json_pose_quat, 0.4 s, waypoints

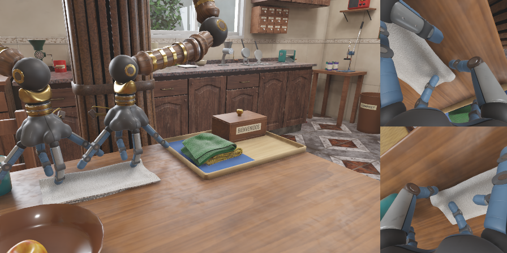R 396 -313 33, -1 2 -100, 95 30 0, 44, tips 0 -32 179, 146 0 158, 0 31 179, -146 0 158. L 394 -96 33, 0 -2 -100, -99 -16 0, 43, tips 0 32 179, 146 0 157, 0 -31 179, -144 0 159. Base. Camera 1168 -297 389, -83 46 -30, 48 87 0
{"right": {"position": [0.396, -0.313, 0.033], "rotation": [0.010, -0.593, -0.805, -0.008], "gripper": 0.044, "thumb": [0.000, -0.032, 0.179], "index": [0.146, 0.000, 0.158], "middle": [0.000, 0.031, 0.179], "ring": [-0.146, 0.000, 0.158]}, "left": {"position": [0.394, -0.096, 0.033], "rotation": [0.008, 0.762, -0.648, 0.009], "gripper": 0.043, "thumb": [0.000, 0.032, 0.179], "index": [0.146, 0.000, 0.157], "middle": [0.000, -0.031, 0.179], "ring": [-0.144, 0.000, 0.159]}, "base": [0.000, 0.000, 0.000]}

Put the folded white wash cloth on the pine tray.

{"right": {"position": [0.394, -0.313, 0.042], "rotation": [0.011, -0.592, -0.806, -0.008], "gripper": 0.053, "thumb": [0.000, -0.037, 0.179], "index": [0.147, 0.000, 0.157], "middle": [0.000, 0.037, 0.179], "ring": [-0.145, 0.000, 0.158]}, "left": {"position": [0.392, -0.094, 0.043], "rotation": [0.009, 0.764, -0.645, 0.009], "gripper": 0.053, "thumb": [0.000, 0.037, 0.179], "middle": [0.000, -0.036, 0.179], "ring": [-0.147, 0.000, 0.157]}, "base": [0.000, 0.001, 0.000]}
